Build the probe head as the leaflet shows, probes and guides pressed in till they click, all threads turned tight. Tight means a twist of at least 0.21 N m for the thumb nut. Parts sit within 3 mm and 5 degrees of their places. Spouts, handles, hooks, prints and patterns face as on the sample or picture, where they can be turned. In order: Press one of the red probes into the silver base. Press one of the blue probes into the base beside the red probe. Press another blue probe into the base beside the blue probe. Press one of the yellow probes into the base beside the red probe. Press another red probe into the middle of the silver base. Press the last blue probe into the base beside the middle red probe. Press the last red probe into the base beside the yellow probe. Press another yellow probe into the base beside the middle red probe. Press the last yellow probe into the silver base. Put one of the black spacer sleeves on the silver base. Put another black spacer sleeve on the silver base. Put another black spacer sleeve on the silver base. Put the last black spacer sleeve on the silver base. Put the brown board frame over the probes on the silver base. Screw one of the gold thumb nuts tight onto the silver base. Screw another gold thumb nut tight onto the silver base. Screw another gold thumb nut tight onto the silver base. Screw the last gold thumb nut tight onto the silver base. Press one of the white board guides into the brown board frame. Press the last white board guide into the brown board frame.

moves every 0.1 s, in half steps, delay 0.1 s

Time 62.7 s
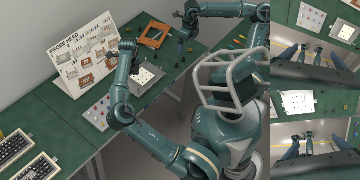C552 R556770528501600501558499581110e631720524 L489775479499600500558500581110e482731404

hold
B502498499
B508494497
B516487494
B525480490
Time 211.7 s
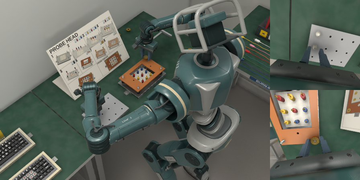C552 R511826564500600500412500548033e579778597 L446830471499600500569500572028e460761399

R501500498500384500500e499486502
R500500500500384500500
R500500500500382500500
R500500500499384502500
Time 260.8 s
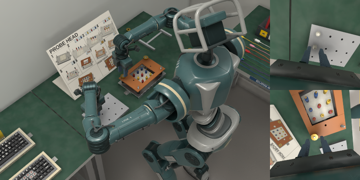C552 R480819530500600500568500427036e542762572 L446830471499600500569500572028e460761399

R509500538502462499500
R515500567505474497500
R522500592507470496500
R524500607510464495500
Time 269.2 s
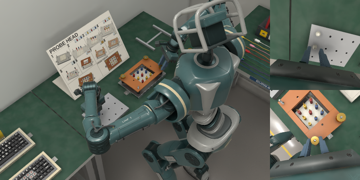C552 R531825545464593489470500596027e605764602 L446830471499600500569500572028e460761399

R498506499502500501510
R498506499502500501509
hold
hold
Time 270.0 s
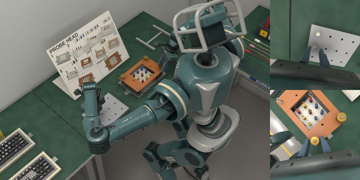C552 R531825545467594490470500595036e603764602 L446830471499600500569500572028e460761399

R500500500508500475500
R500500500509500471500
R500500500509500471500
R502500499508500473500
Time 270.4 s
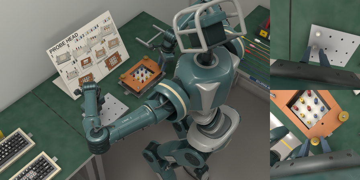C552 R531826545485599495470500596036e592759601 L446830471499600500569500572028e460761399

R502500499506500479500
R501502498505500485500
R500502500501500490500
hold
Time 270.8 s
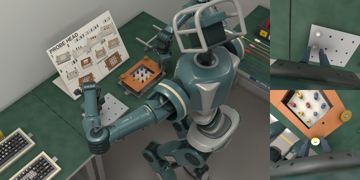C552 R531826545499600500470500596036e583757599 L446830471499600500569500572028e460761399

hold
hold
R500500500502500501464
hold
R500500500500500500500
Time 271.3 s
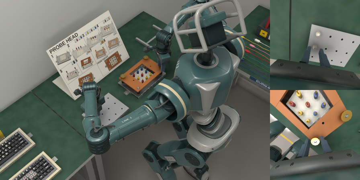C552 R531826545500600500471500596032e582757598 L446830471499600500569500572028e460761399

hold
hold
R501502498
R501504498
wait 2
R501504498498542499500
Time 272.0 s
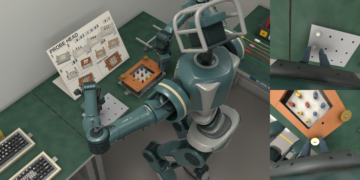C552 R531826545500600500471500596027e582757598 L446830471499600500569500572028e460761399

R501504498498586499500
R501504498500610500500e498498499
R501504498500612500500
R501504498498608499500
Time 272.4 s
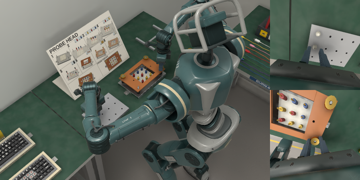C552 R531826545500600500536500593027e582757598 L446830471499600500569500572028e460761399

R501504498498610499500
R501504498498612499500
R499504498500612500500e501498502
R499504498499610502500
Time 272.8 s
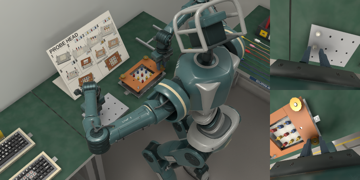C552 R531826545500600500587500549027e582758599 L446830471499600500569500572028e460761399

R499504498499610502500
R499504498498612501500
R499504498498610501500
R499502498499610502500e500498500
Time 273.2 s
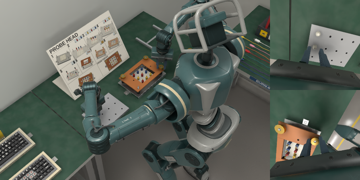C552 R531826545500600500597500474027e582758599 L446830471499600500569500572028e460761399

R499502498500608500500
R499502498500610500500
R497502497500612500500
R497502497500610500500
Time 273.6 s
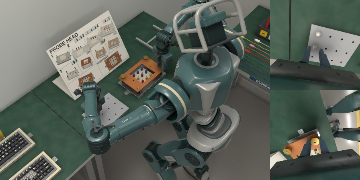C552 R531826545500600500551500414027e582758599 L446830471499600500569500572028e460761399

R497502497499610502500e500496500
R496502499499610502500
R498502499500612500500
R498502499500612500500
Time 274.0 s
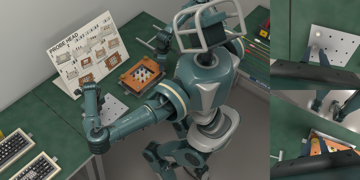C552 R531826545500600500476500403027e582758598 L446830471499600500569500572028e460761398

R498502499500610500500
R498502499500610500500
R498502499500610500500e498498499
R498502499500610500500
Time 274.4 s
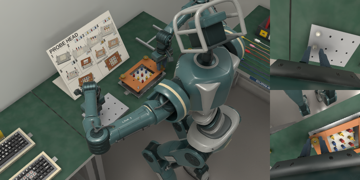C552 R531826545500600500415500448027e582759599 L446830471499600500569500572028e460761398

R498502499500610500500
R498502499500608500500
R498502499500600500510
R500502500500560500506
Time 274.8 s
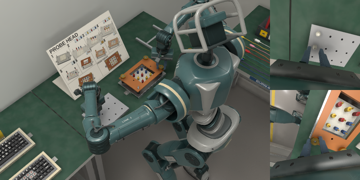C552 R531826545500600500402500522027e582759599 L446830471499600500569500572028e460761398

R500500500500506500500
R500500500500448500500e500492500
R500500500500408500500
R500500500500386500500
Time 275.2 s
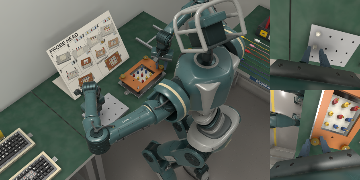C552 R531826545500600500401500516033e582759599 L446830471499600500569500572028e460761398

R500500500500382500500
R499500502500382500500e500496500
R499500502500384500500
R500500500500382500500
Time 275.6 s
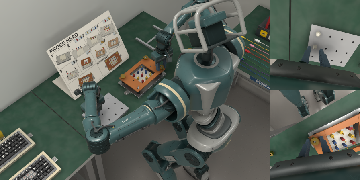C552 R531826545500600500422500437033e582758599 L446830471499600500569500572028e460761399

R500500500500384500500
R500500500499382502500e501494498
R500500500499382502500
R500500500500382500500
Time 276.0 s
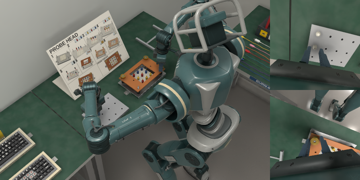C552 R531826545500600500495500400033e582758599 L446830471499600500569500572028e460761399

R500500500500384500500
R500500500500384500500e500496500
R500500500500382500500
R500500500500382500500
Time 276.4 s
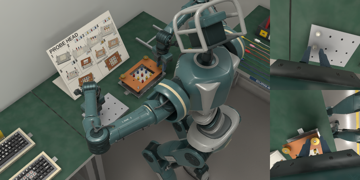C552 R531826545500600500570500429033e582758599 L446830472499600500569500572028e460761398

R500500500500384500500
R500500500500382500500e500496500
R500500500500382500500
R500500500500384500500
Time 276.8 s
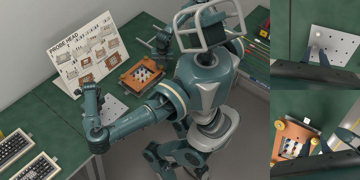C552 R531826545500600500600500505033e582758598 L446830471499600500569500572028e460761399

R500500500500384500500e500498500
R500500500500382500500
R500500500500382500500
R500500500500382500500e500498500
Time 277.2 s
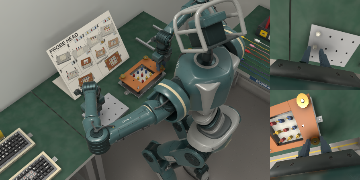C552 R531826545500600500564500577033e582757598 L446830471499600500569500572028e460761399

R500500500500382500500
R501500498500384500500
R500500500500390500467
R500500500500432500500e500496500
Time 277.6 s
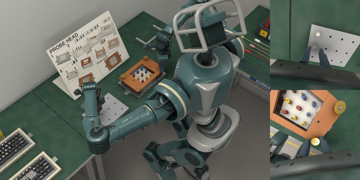C552 R531826545500600500486500599033e582758598 L446830471499600500569500572028e460761399

hold
hold
R501500498500502500500
hold
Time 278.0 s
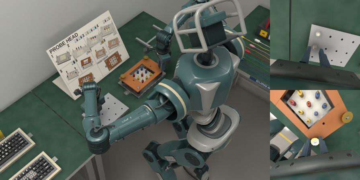C552 R531826545500600500467500594025e582757598 L446830471499600500569500572028e460761399

hold
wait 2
R501500498500524500500
R501500498500550500500
R501500498500580500500
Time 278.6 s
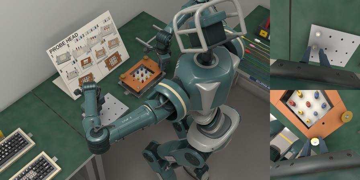C552 R531826545500600500472500596025e582757598 L446830472499600500569500572028e460761399

R501500498500602500500
R501500498500614500500e500496500
R501500498500616500500
R501500498498614499500
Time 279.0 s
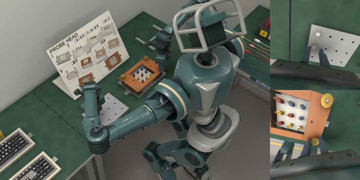C552 R531826545500600500537500593025e582757598 L446830472499600500569500572028e460761399

R501500498498614499500
R499500498500616500500
R499500498500614500500e498496499
R499500498500614500500
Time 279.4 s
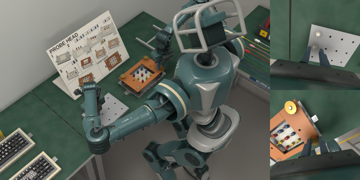C552 R531826545500600500593500537025e582758598 L446830472499600500569500572028e460761398

R499500498499614502500
R499500498499614502500
R499500498499614502500
R499500498499614502500e500498500
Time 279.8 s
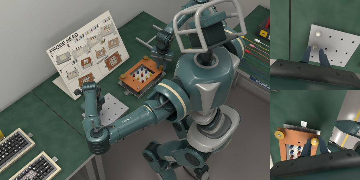C552 R531826545500600500591500458025e582758598 L446830472499600500569500572028e460761398

R499500498499614502500
R499500498500612500500
R497500497500616500500
R497500497499616502500
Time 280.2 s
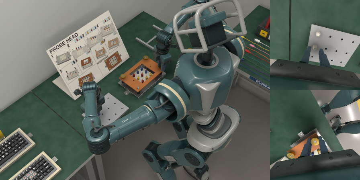C552 R531826545500600500533500406025e582758598 L446830471499600500569500572028e460761398

R498500499499614502500e499498498
R498500499500612500500
R498498499500614500500
R498498499500616500500
